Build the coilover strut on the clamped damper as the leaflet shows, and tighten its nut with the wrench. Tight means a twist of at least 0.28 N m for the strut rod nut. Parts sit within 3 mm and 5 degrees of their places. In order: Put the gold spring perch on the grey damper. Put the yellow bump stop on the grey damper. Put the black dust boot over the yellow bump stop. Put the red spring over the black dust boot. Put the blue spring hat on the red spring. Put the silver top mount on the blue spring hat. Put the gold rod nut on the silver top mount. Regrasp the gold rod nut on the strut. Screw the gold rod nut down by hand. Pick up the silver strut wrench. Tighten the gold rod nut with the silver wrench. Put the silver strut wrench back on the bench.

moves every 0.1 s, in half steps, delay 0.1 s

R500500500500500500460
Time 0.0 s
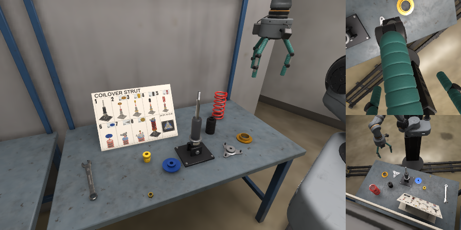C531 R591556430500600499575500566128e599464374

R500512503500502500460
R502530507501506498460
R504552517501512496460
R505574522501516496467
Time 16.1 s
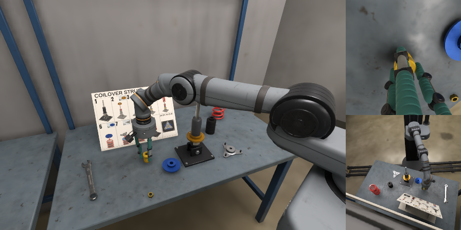C531 R469651408500600500599500512036e512549377

hold
R500500500
hold
hold
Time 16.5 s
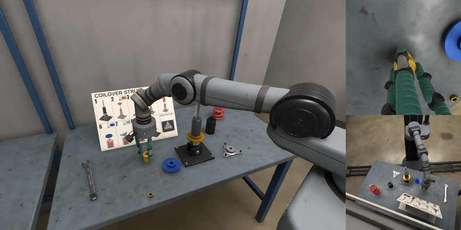C531 R470651408500600500599500512036e512549378

hold
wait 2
R502478501
R506454502
R519426503
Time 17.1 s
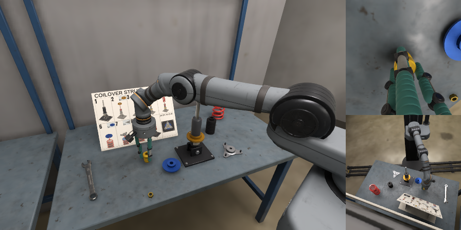C531 R469649409500600500599500512036e512547378

R534408503
R547400506
R556400508
R558402509
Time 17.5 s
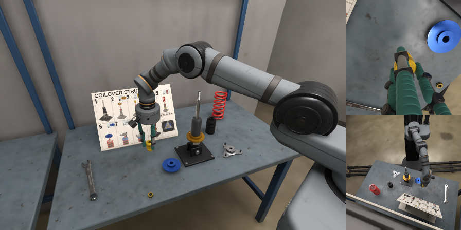C531 R475631410499600501599501512036e517526379

R558402509
R558402509
R558402509
R558402509
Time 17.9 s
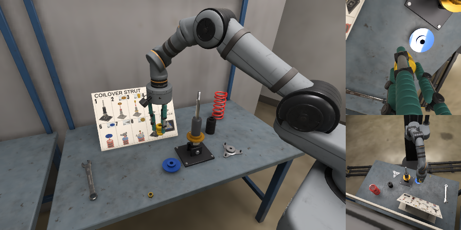C531 R487609413499600501599501512036e529507379

R558404509
R558404509
R556402511
R556402511e552466491
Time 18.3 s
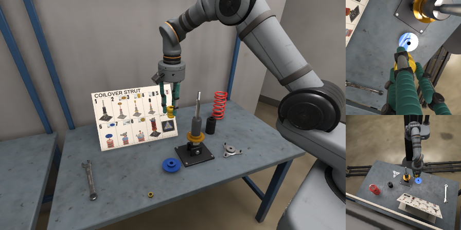C531 R498591415499600500599501512036e541494376

R556402511
R559402511
R559404511
R562414510
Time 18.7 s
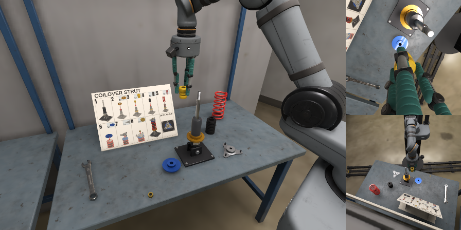C531 R512566418499600500599501512036e552486373

R565428513
R558454512
R543478511
R522494505
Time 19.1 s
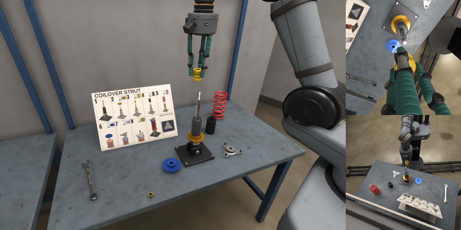C531 R523552420499600500599501512036e560483372

hold
R500500500501500498500
hold
hold
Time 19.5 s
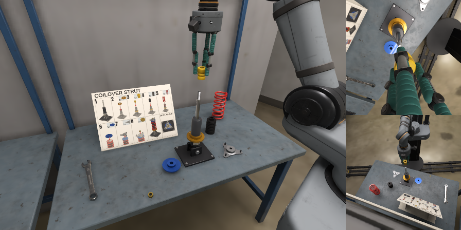C531 R527550421500600500599500512036e561483373

R500518500
R499538502
R497552503
R499554504
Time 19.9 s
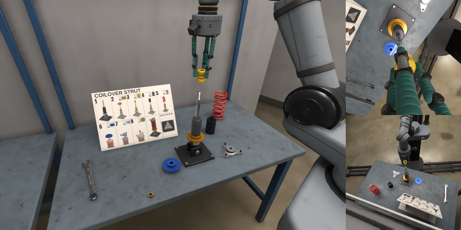C531 R527554421500600500599500512036e561483372

R500548503
R500540500
R500536500
R500536500
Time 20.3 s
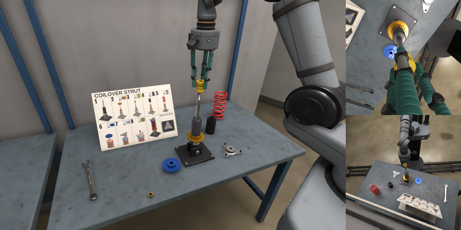C531 R527565422500600500599500512036e561483373

R500538500
R500538500
R500542500
R500546500
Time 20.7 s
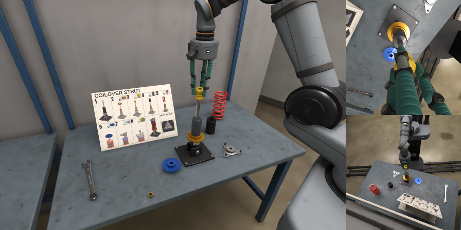C531 R527573422500600500599500512036e561484375

R503554500
R502560501
R502562501
R503562500
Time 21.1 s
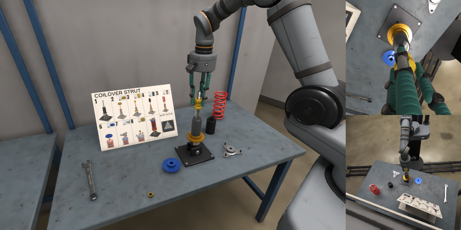C531 R527583422500600500599500512036e559486377

R503552500
R503538500
R503520500
hold
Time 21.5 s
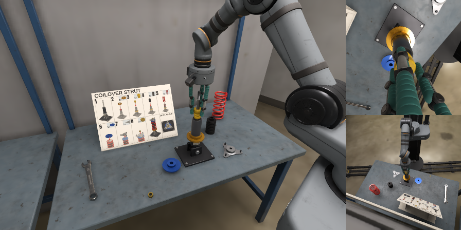C531 R527596422500600500599500512036e557490381

hold
R500500500
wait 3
R500500500500500500534
R502502501
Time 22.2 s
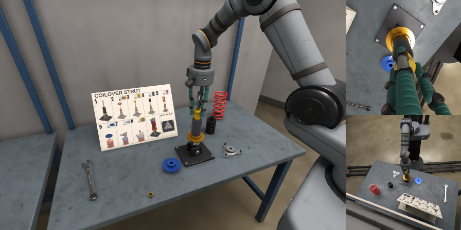C531 R527597422500600500599500512036e556490381

hold
hold
hold
hold
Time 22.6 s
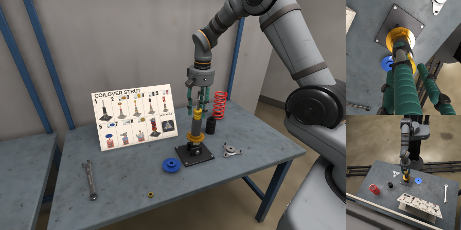C531 R527597422500600500599500512058e556490381

hold
hold
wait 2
R501492498
R501470498
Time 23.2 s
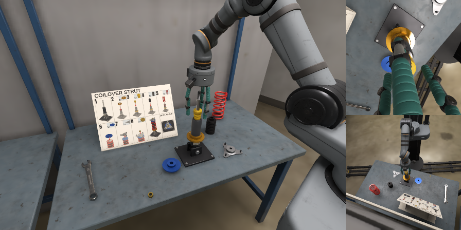C531 R527597422500600500599500512070e556490381

R500444500
R500416500
R501398498
R501394498
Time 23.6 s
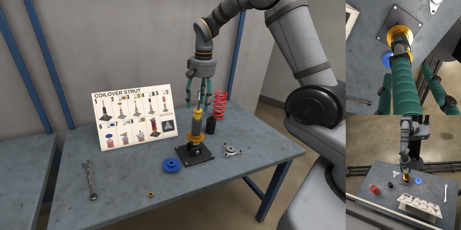C531 R527586422500600501599500512070e559486377

R498406499
R498430499
R498458499
R500482500
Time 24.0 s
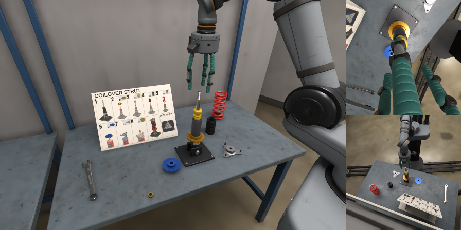C531 R527565422499600501599500512070e561483373

hold
hold
hold
hold
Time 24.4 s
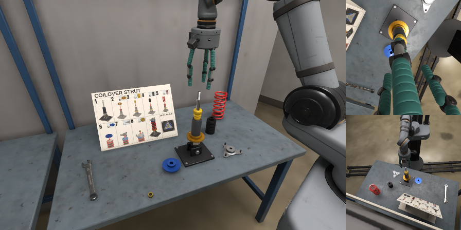C531 R527563422500600500599500512070e561483373

B500498500
B500492500
B500483500
B500472500
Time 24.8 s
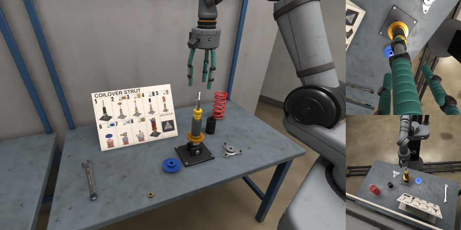C531 R528563423500600500599500512070e562483374

B500461500
B500452501
B500446501
B500440501
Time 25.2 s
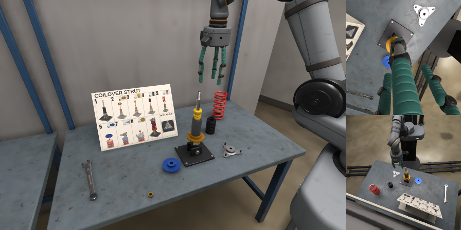C531 R542563435500600500599500512070e574483384

B500436500
B500434500
B500433501
B500433501
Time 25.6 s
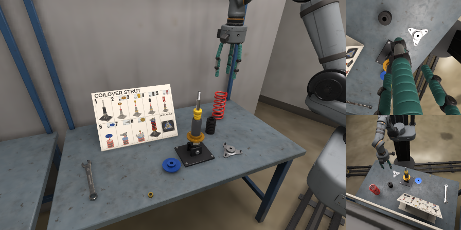C531 R563563454500600500599500512070e594483402

B500436501
B500441501
B500446500
B500453500
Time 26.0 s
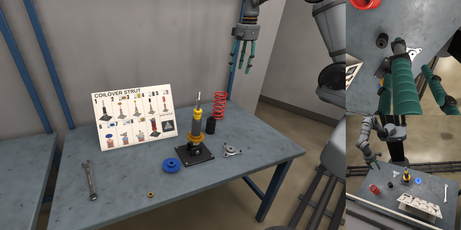C531 R583563472500600500599500512070e615483421

B500461500
B500471501
B500481500
B500492500
